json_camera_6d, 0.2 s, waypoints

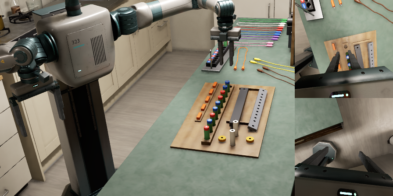R -348 87 1408, 11 88 47, -78 37 -50, 128. L 368 -166 1964, 12 87 47, 90 11 -42, 35. Base. Camera 960, -11 -88 -47
{"right": {"position": [-0.348, 0.087, 1.408], "rotation": [0.614, 0.308, -0.726, -0.781, 0.368, -0.504], "gripper": 0.128}, "left": {"position": [0.368, -0.166, 1.964], "rotation": [0.416, -0.474, 0.776, 0.902, 0.106, -0.419], "gripper": 0.035}, "base": [0.000, 0.000, 0.000]}

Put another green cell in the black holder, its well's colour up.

{"right": {"position": [-0.348, 0.087, 1.408], "rotation": [0.614, 0.308, -0.726, -0.781, 0.369, -0.504], "gripper": 0.128}, "left": {"position": [0.364, -0.121, 1.935], "rotation": [0.417, -0.469, 0.778, 0.901, 0.105, -0.420], "gripper": 0.035}, "base": [0.000, 0.000, 0.000]}
